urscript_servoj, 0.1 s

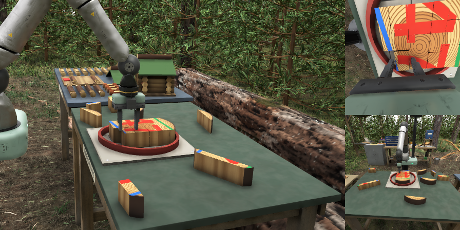R joints 3 28 -6 117 5 35 -103, 484 -61 83, 0 0 -100, 100 1 0, 48. Torso joints 531. Base. Camera 170 -1289 497, 35 89 -28, 93 -36 4
servoj([0.0482, 0.4894, -0.1084, 2.0427, 0.0942, 0.6154, -1.7975])
rq_move(144)
set_torso([0.531])
set_base([0.000, 0.000, 0.0000])

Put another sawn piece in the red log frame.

servoj([0.0424, 0.4632, -0.1108, 2.0388, 0.0878, 0.6451, -1.7878])
